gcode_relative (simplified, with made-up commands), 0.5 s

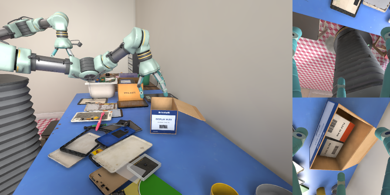R 496 -662 159, 24 -26 -94, 42 -84 34, 129, tips 0 -72 147, 63 36 147, -63 36 147. L 448 -69 247, 0 0 -100, 0 -100 0, 142, tips 0 82 147, 71 -41 147, -71 -41 147. Camera -123 -972 340, 82 49 -30, 51 -86 2

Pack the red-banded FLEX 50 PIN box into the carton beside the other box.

T1 G91 G1 X-35.0 Y32.9 Z63.9 A0.0 B0.0 C0.0 S141.7
T1 M100 (thumb) 0.0 -0.3 0.5
T1 M100 (index) 0.0 1.1 -0.5
T2 G91 G1 X0.0 Y-0.1 Z0.0
